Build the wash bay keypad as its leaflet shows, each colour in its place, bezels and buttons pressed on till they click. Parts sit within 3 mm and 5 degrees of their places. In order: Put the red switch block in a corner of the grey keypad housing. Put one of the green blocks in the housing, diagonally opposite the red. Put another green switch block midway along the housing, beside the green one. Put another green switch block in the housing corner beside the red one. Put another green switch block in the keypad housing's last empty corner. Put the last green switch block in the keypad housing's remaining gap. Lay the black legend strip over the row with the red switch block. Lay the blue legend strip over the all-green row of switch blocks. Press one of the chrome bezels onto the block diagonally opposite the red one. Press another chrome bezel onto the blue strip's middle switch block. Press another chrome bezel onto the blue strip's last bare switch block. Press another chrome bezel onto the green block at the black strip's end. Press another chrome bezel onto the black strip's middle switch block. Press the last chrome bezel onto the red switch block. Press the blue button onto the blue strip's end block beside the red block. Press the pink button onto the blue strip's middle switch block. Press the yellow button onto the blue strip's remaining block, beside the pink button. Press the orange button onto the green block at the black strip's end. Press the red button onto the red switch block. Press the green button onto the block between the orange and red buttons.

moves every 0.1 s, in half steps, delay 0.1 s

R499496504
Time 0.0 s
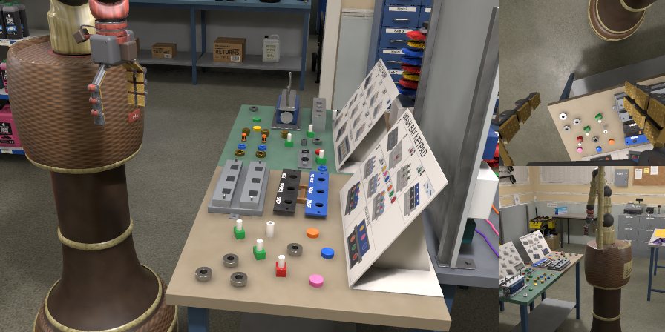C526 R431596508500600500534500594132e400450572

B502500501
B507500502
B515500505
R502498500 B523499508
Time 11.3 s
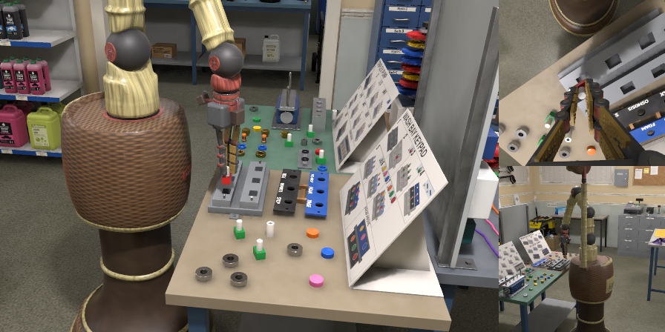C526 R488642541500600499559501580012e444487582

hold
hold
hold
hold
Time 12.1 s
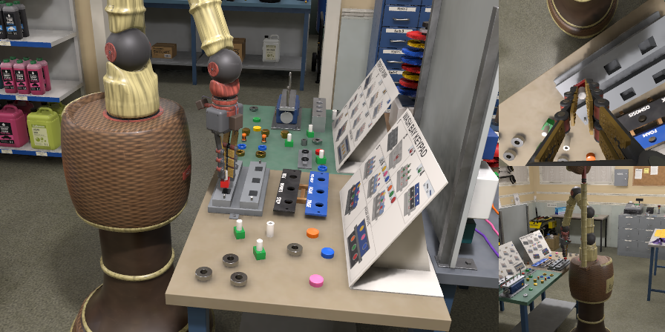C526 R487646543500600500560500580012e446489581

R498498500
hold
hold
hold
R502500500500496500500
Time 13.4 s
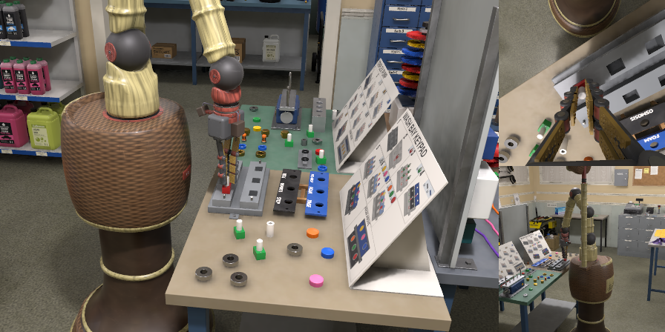C526 R488650542500600500557500582012e449491578

R500524502
R500510502
hold
R497502503
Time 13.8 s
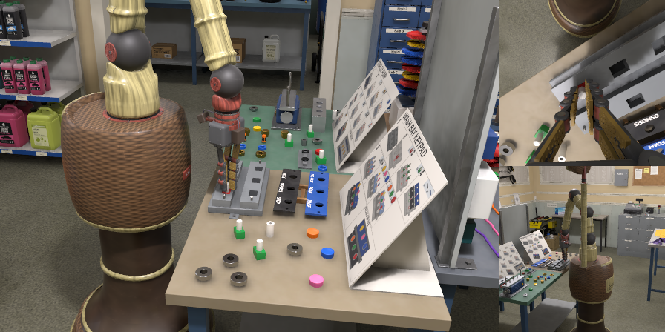C526 R488655542499600500557500582012e452494576

hold
hold
R497502503500500500518
hold
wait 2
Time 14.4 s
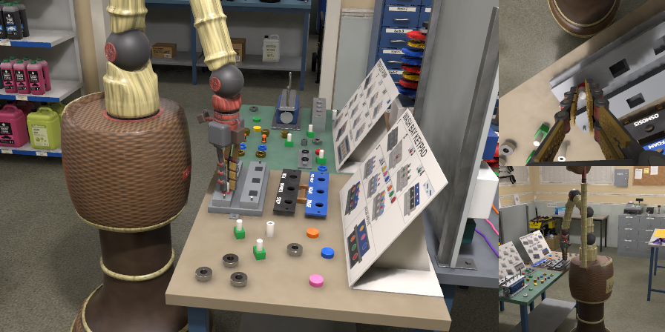C526 R488655542500600500557500582012e452494575

hold
hold
hold
hold
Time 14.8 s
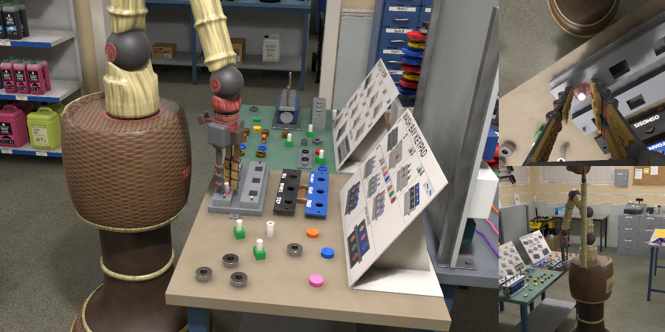C526 R488655542500600500557500582030e452494575

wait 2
R500482502
R500464498
R504444484500498500500
R507438465
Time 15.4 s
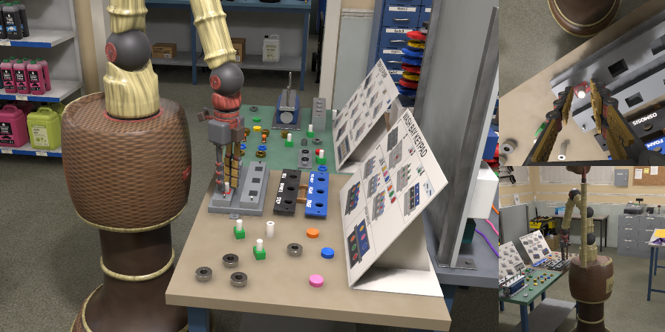C526 R488654542500600500557500582030e450492577

R516456434500494500500
R520484410500492500500
R524506397500492500500
R526512395500492500500
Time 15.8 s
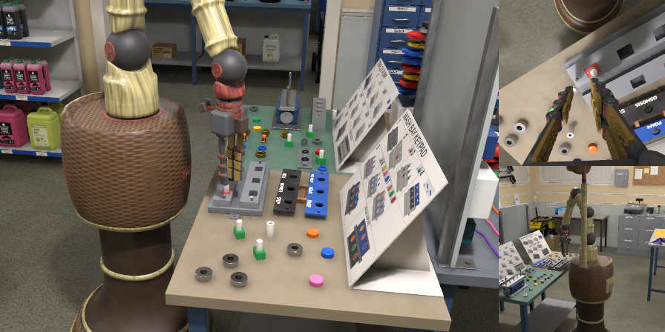C526 R491644530500600500554500584030e448491574

R522518403498492500500
R519522414498494500500
R515522434498496500500
R510518453498496500500
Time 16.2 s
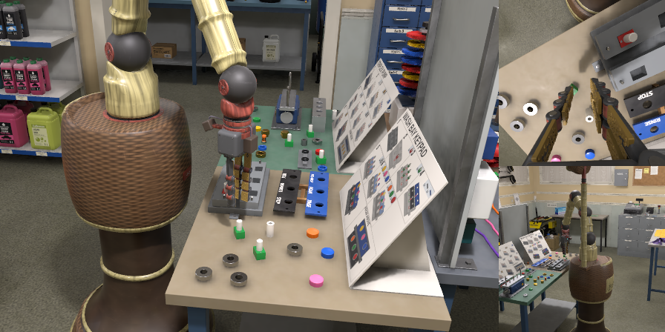C526 R496648510500600501550499587030e454499562

R503510478
R501500494
hold
hold
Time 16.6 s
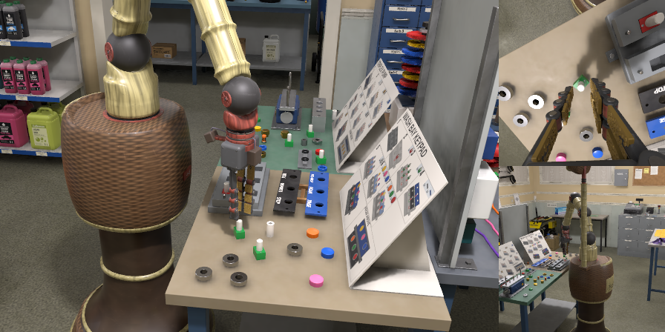C526 R498651504500600501548499588030e456502557

hold
hold
R498516501
R500534500
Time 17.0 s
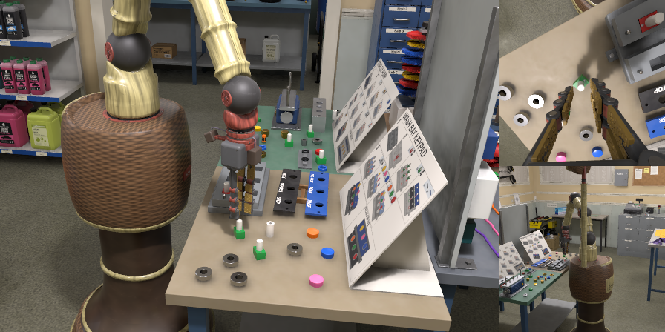C526 R498651504500600500548500588030e456502557

R500542500
R502532499498500500470
R498520501
hold
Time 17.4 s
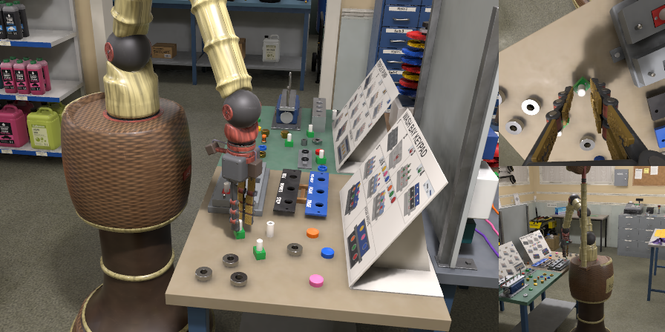C526 R498659503499600500548500588030e458507554

hold
hold
hold
R500498502
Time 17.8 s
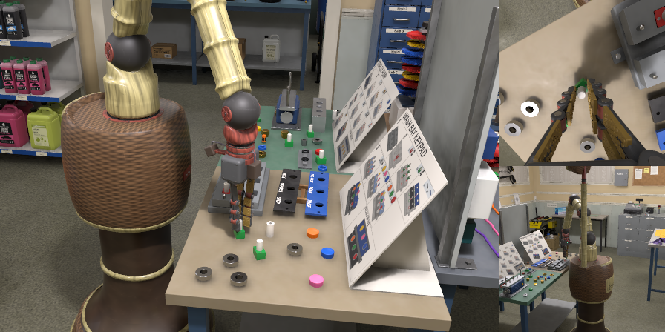C526 R498660503500600500548500588016e459507553

hold
hold
hold
R500478502
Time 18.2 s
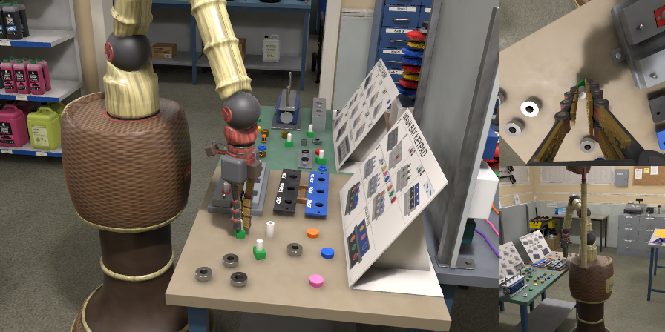C526 R498660503500600500548500588011e459507553

R499456504
R502424515500502500500
R503410536500506500500
R510414566500510500500
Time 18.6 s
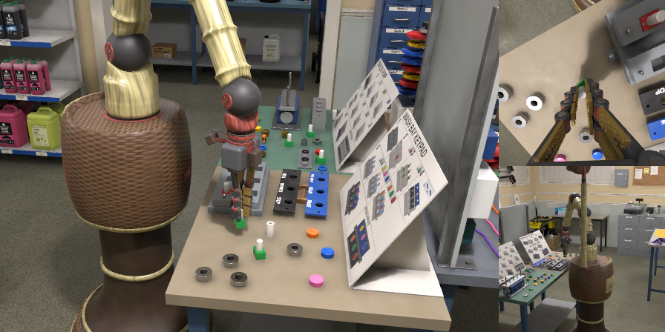C526 R498653504500600500549500587011e456503557

R515436597502512500500
R517464614502516500500
R520480618502516500500
R519492622502518500500
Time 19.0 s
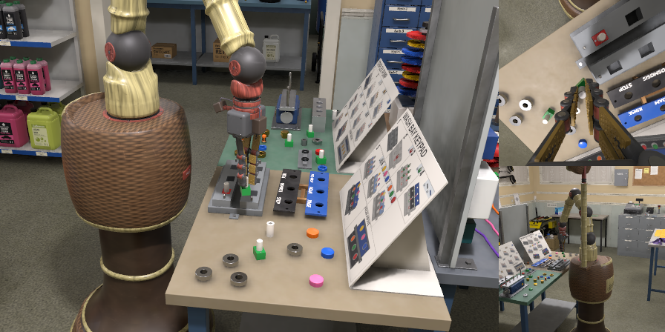C526 R501639524500600499557501582011e452493571

R519496622502518500500
R516500624502518499500
R516502624502516499500
R518504624502516499500
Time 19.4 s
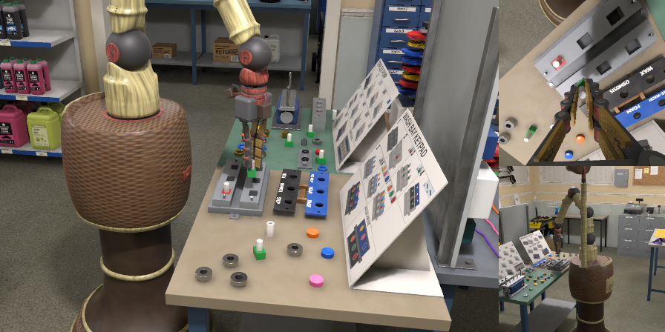C526 R505639548500600499567501574011e451489584

R519504622502516500500
R519510614502516500500
R516518601502516499500
R508532566504510499500
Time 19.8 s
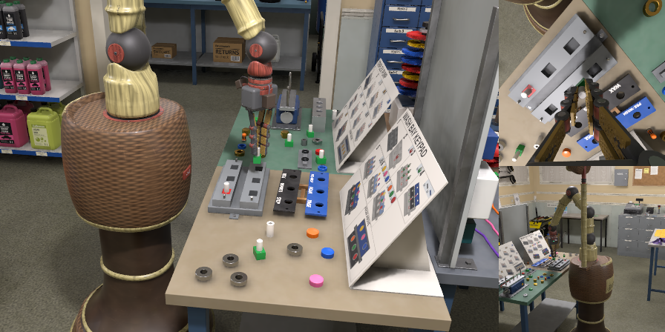C526 R509641571499600498574502567011e452487594

R500540531504506499500
R499530506
hold
hold
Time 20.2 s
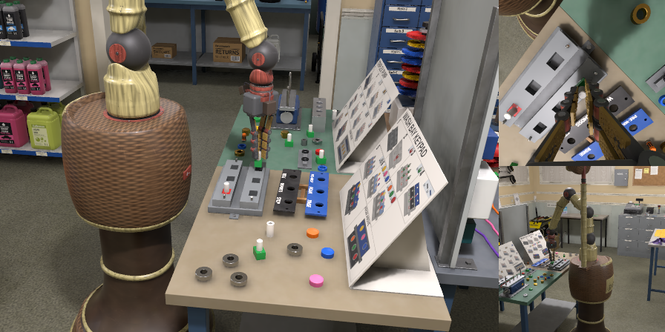C526 R510647577499600500577501564011e457490596

hold
hold
hold
hold
